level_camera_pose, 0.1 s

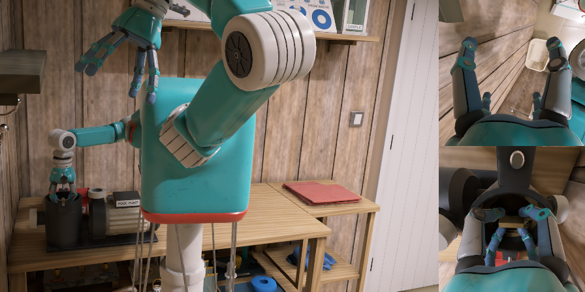R -492 557 1364, 0 100 0, -92 0 39, 35, tips 0 -24 123, 24 0 123, 0 24 123, -24 0 123. L -171 76 727, -37 91 -21, 26 32 91, 126, tips 0 73 123, 73 0 123, 0 -73 123, -73 0 123. Base. Camera 709, 2 23 97, 100 -6 0
R377639591500600500408500539035t500500500i500500500m500500500r500500500 L457519432463591479526532591126t500500500i500500500m500500500r500500500 B500500500

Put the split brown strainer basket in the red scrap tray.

R377639591500600500408500539027t500503500i496500500m500496500r504500500
